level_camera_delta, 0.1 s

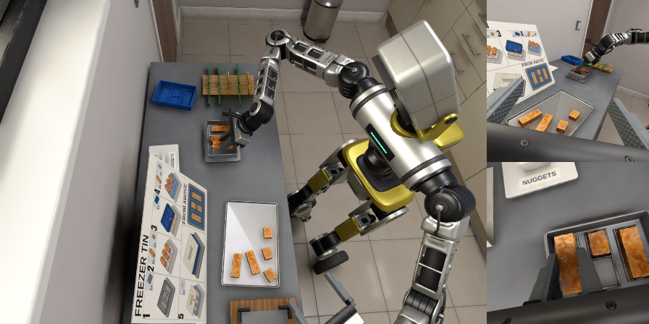R 0 954 606, -57 82 -6, -10 0 100, 24. L 229 808 96, -54 7 84, 84 8 54, 110. Base. Camera 1028, 7 87 48, 100 -8 0

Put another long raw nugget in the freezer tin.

R500513500500500500476 L500500500 B500500500
